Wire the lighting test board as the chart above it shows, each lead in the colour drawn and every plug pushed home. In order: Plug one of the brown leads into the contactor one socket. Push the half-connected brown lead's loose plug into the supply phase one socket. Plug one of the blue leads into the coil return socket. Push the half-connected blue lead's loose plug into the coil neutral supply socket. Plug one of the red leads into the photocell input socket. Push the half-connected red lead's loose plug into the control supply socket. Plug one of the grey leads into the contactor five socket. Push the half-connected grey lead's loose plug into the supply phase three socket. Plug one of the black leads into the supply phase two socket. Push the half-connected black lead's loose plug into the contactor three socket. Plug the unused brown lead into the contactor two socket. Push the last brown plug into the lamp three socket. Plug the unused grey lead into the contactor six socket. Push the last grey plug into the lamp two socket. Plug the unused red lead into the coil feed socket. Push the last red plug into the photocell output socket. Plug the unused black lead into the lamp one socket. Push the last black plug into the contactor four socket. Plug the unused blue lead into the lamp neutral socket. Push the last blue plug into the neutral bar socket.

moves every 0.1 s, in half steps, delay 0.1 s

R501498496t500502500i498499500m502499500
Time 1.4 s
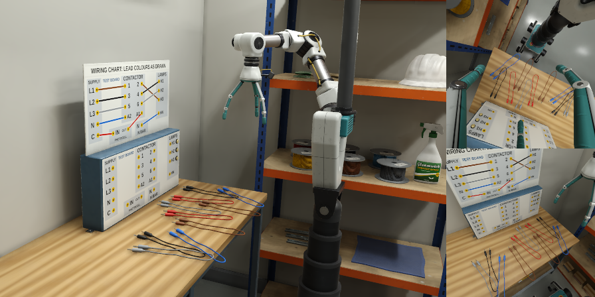C514 R528573680500600500458500409175t500404700i583548700m417548700e593500741

Rt500507500i493496501m507496501
Rt500525505i477487506m523487506
Rt500530506i474485506m526485506
Rt500530505i474485505m526485505
Rt500530502i474485502m526485502
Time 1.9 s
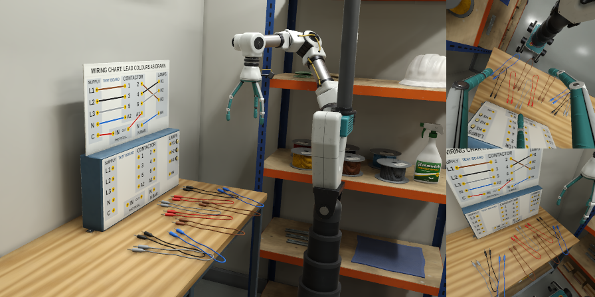C514 R528573680500600500458500409133t500427704i563537705m437537705e593500741

Rt500530500i474485500m526485500
Rt500526498i478487498m522487498
Rt500518496i484491497m516491497
Rt500512496i489494496m511494496
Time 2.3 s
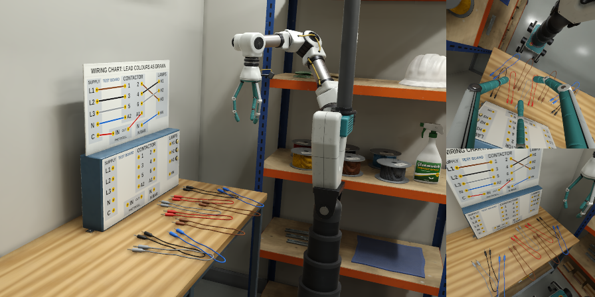C514 R528573680500600500458500409059t500465705i532518706m468518706e593500741

Rt500510496i491495496m509495496
Rt500506497i493496496m507496496
hold
hold
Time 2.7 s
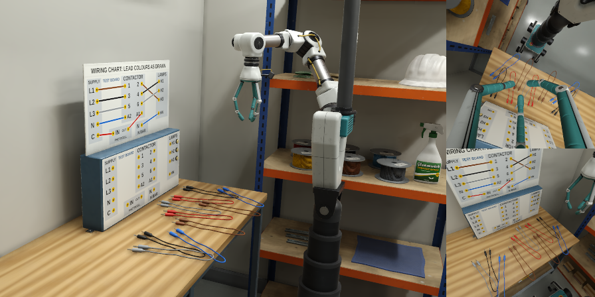C514 R528573680500600500458500409027t500480700i517510700m483510700e593500741

hold
hold
hold
R502498494
R502496494
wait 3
R501498496
B499503502
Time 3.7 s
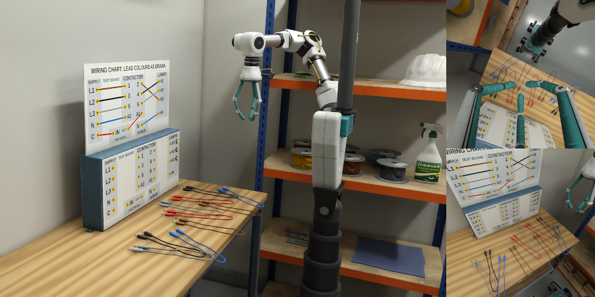C514 R528573680500600500458500409027t500480699i517510700m483510700e593499741

B497511506
B494523513
B492534520
B489544525
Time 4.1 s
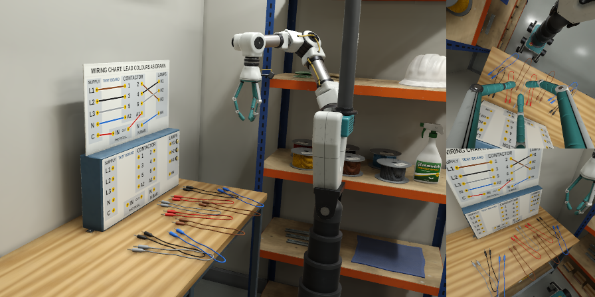C514 R528573676500600499460499408027t500480699i517510700m483510700e590499736

B486552530
B484559534
B483562537
B482564538
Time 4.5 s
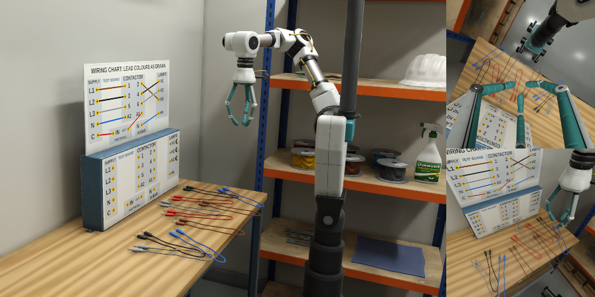C514 R520573645500600500468500405027t500480699i517510700m483510700e576498711

B482564539
B482563538
B483559535
B485554532
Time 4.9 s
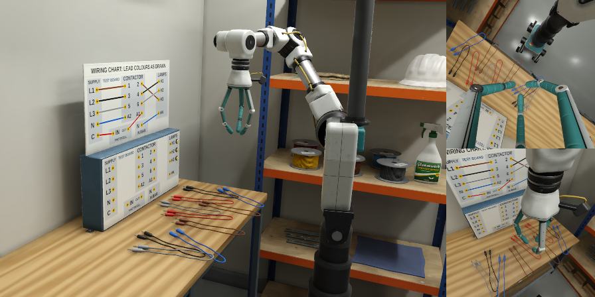C514 R514573607500600500479500402027t500480699i517510700m483510700e564499681

B488546528
B490538523
B492528516
B496517510
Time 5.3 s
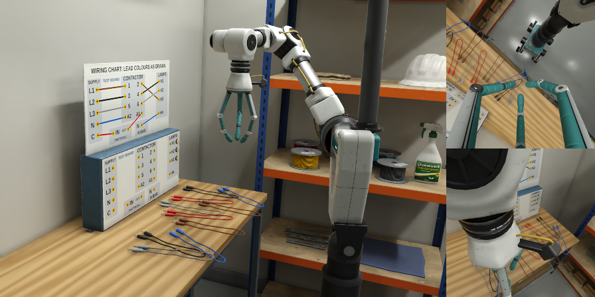C514 R513573578500600500487500401027t500480699i517510700m483510700e557500658

hold
hold
hold
hold
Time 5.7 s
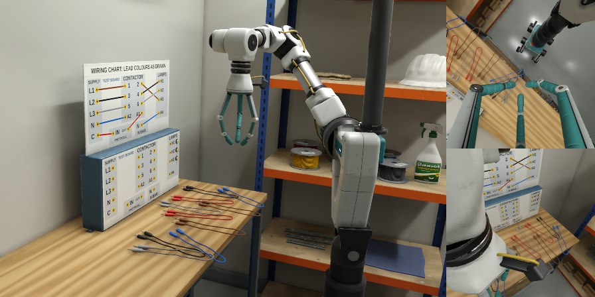C514 R513573573500600500489500401027t500480699i517510700m483510700e556500653

hold
hold
hold
hold
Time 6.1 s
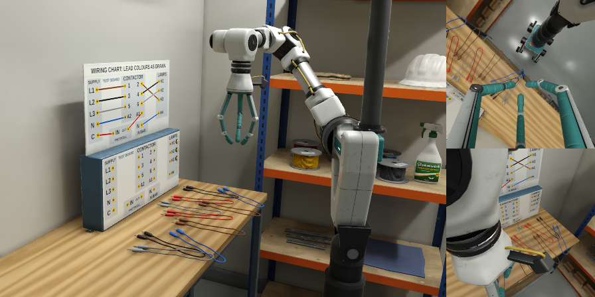C514 R514573574500600499489499401027t500480699i517510700m483510700e556500652

hold
hold
hold
hold
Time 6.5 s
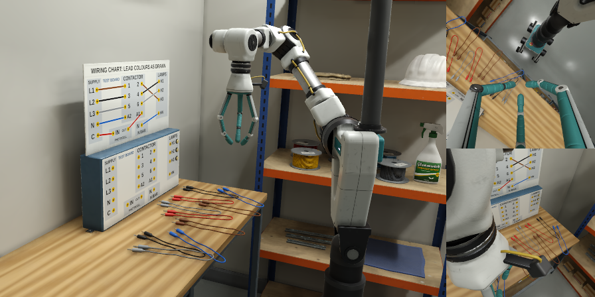C514 R514573573500600500489500401027t500480699i517510700m483510700e556499652

R501498503
R498498512501500503500
R495498524503500503500e520498514
R493498536504500506500e532496518
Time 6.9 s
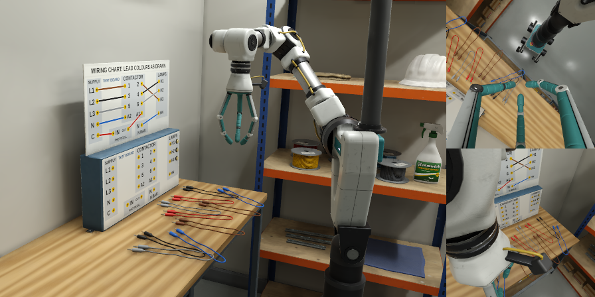C514 R513573575500600500489500401027t500480699i517510700m483510700e556500652

R491496548504500506500e540494523
R489496560504500508500e547496528
R488496572505500508500e556498533
R491496584505498508500e563500536
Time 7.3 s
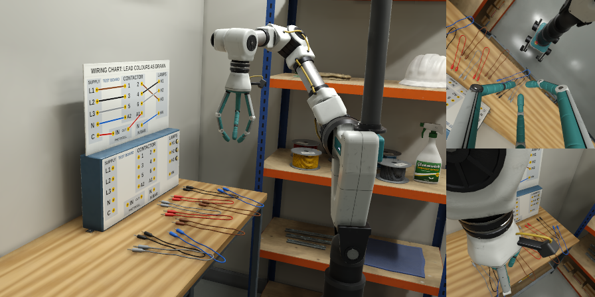C514 R511573583497600502489501401027t500480699i517510700m483510700e562499655

R493496593505498508500e570504541
R496498603505498508500e578508543
R501500609505498508500e585512546
R507504615505496508500e591518548
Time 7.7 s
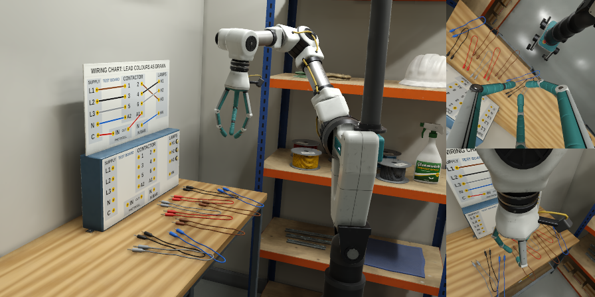C514 R509573599492600504490503401027t500480699i517510700m483510700e573499662

R514508618504494508500e596526552
R522516621502492507500e597536555
R527522618500488506500e599546555
R533532614498486506500e597556555
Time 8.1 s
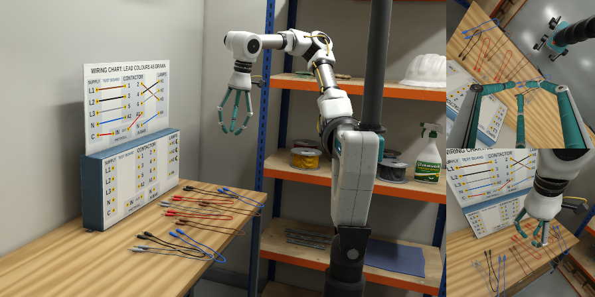C514 R511575619487599505493504400027t500480699i517510700m483510700e588502669

R536542605496482505500e595566556
R540552594494478504500e588578556
R541562579492474504500e580588555
R541572564490470503500e572596552
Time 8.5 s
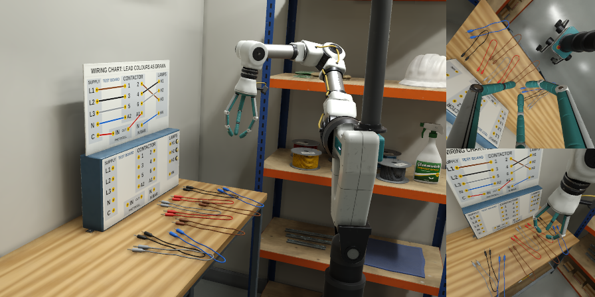C514 R517583638484599499505500400027t500480699i517510700m483510700e607515681

R537580545490464503500e561604550
R533588527488458504500e549612548
R526594510490454505500
R519596494490454505500e523616542
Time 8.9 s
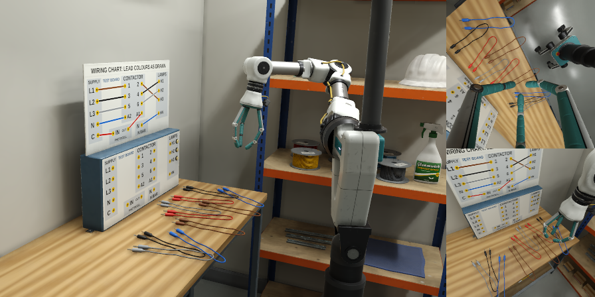C514 R522595644483598490524494403027t500480699i517510700m483510700e614527687

R510596484493454508500e506618536
R500594477497456509500e495616532
R488590474503460510500e479608528
R478586473509464512500e466598522
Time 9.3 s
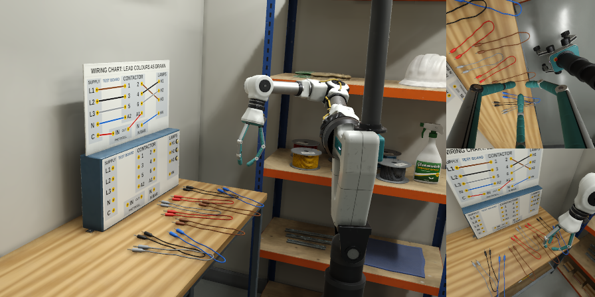C514 R523613641482597481550492414027t500480699i517510700m483510700e615551694

R467582473513468511500e455584518
R458574474519470513500e448572515
R452566474520472514500e442560508
R446558472524474517500e437554504
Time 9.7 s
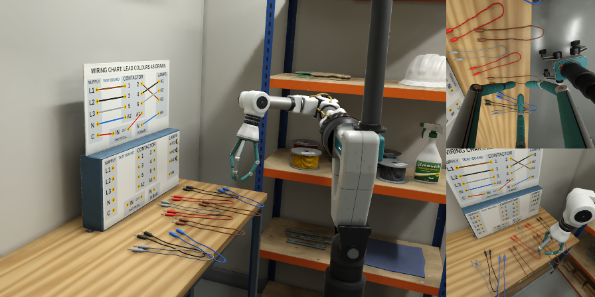C514 R518625638479597484563501423027t500480699i517510700m483510700e608563697

R445550471525474518500e433544503
R443540469527474519500e430530500
R441530468527474519500e430514498
R441522470527474519500e432506494
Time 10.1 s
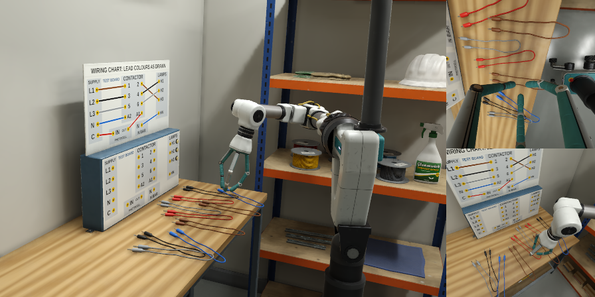C514 R508633635472596494573517434027t500480699i517510700m483510700e596571697

R442514472527476519500e436502494
R446508474527476519500e438492490
R448502474527478519500e443490492
R451498476527480519500e446484491
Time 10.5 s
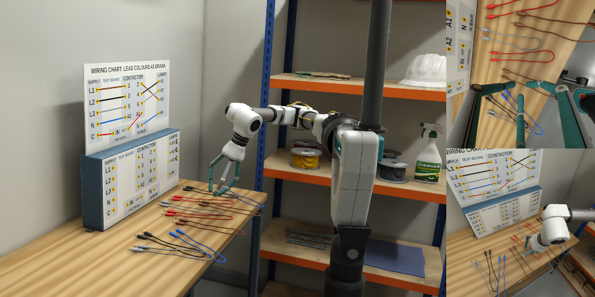C514 R496636631461592505579536450027t500480699i517510700m483510700e580572695

R454494479525482518500e451482488
R459492483524484515500e459484491
R465488485520484514500e466482488
R471488487519486511500e474484495
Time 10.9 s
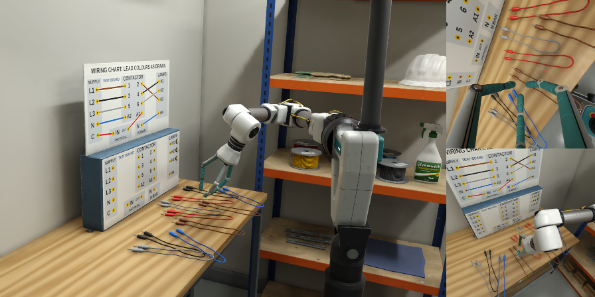C514 R489635629453588512579548463027t500480699i517510700m483510700e573570694

R474488488516488510500e481486495
R479490492514492509500e486486497
R483490494510494508500e492490497
R491492495507496505500e499492502
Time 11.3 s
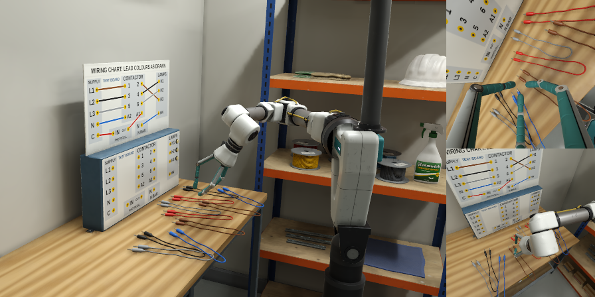C514 R484633628447583516579555472027t500480699i517510700m483510700e568567692

R495494496505496504500e503496499
hold
hold
hold
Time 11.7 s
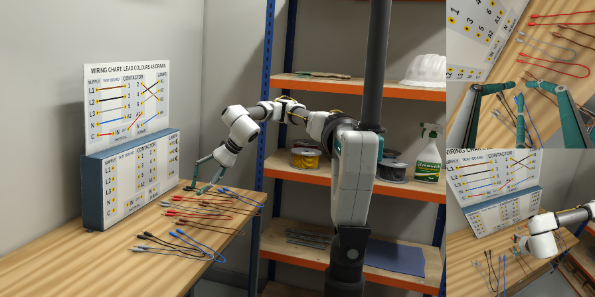C514 R483633628445582517578557475027t500480699i517510700m483510700e566566691

R501520504
R496546511
R491578520
R483594524500498500500
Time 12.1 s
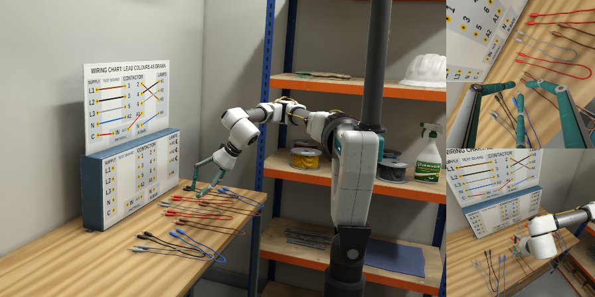C514 R483637629445582517578557475027t500480699i517510700m483510700e567567692

R475596521
R469584514500498500500
R474558507
R484532503
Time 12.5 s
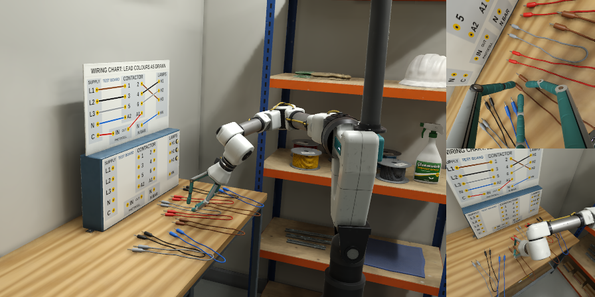C514 R478653632445582517579557476027t500480699i517510700m483510700e566573691

hold
R499502497
hold
hold
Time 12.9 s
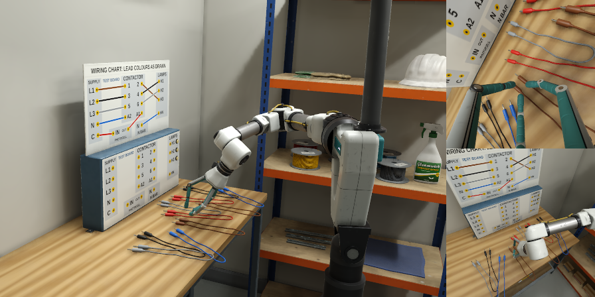C514 R477655633445582517578557476027t500480699i517510700m483510700e566574691

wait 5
R501496496
hold
hold
R486514508e500498500
R475530516
R468544522500502500500
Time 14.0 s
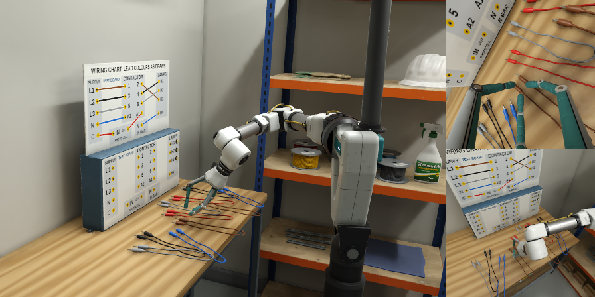C514 R475656633445582517578557476027t500480699i517510700m483510700e565574691

R472548518
R483544511
R492538504
R498526499
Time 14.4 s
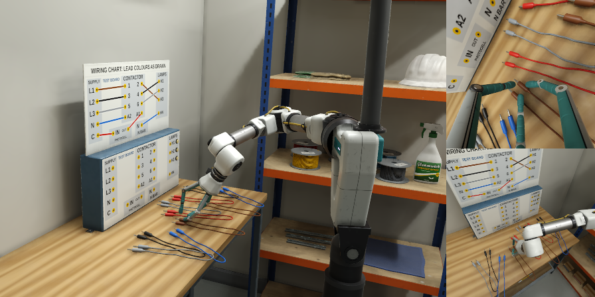C514 R471664636446582517578557475027t500480699i517510700m483510700e563576690

hold
hold
Ri500503501
Rm498503501
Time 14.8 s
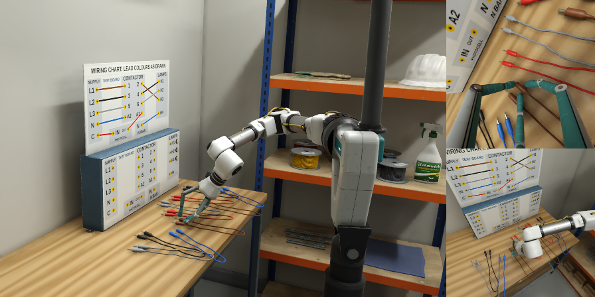C514 R471666636445582517578557475024t500480699i517507699m484508699e562577690

Ri500504501
Rm498504501
Ri476489490m523488490
hold
Rm520489491
R503496499i484497494m516498494
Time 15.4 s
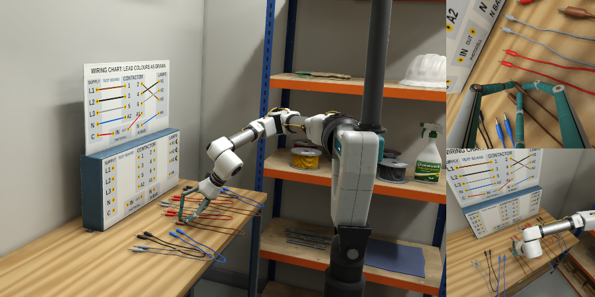C514 R471667636446582517578557475014t500480699i510502696m490501696e562577690

Ri485500495m515501495
hold
Rt500499501m515501496
hold
